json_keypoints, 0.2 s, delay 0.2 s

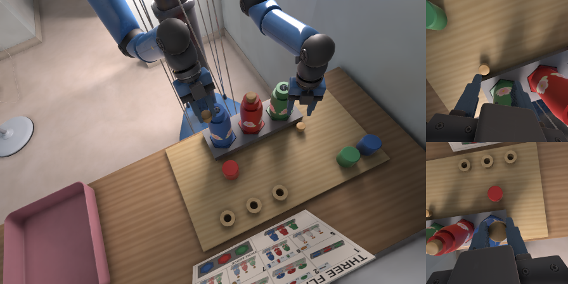R 459 -95 288, 40 1 -92, 3 -100 0, 30. L 524 190 178, 8 -7 -99, -53 -85 1, 51. Base. Camera 824 -145 829, -45 5 -89, 40 90 -15
{"right": {"points": [411.7, -96.0, 398.5, 458.5, -70.1, 288.2, 459.9, -119.9, 288.4]}, "left": {"points": [513.9, 197.8, 297.8, 505.2, 159.7, 178.9, 542.9, 220.1, 178.0]}, "base": [0.0, 0.0, 0.000]}

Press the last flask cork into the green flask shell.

{"right": {"points": [381.4, -57.9, 396.1, 428.1, -37.7, 285.8, 429.4, -75.2, 286.0]}, "left": {"points": [517.8, 229.6, 204.5, 509.5, 193.2, 85.1, 544.2, 255.3, 84.9]}, "base": [-0.1, 0.1, 0.000]}
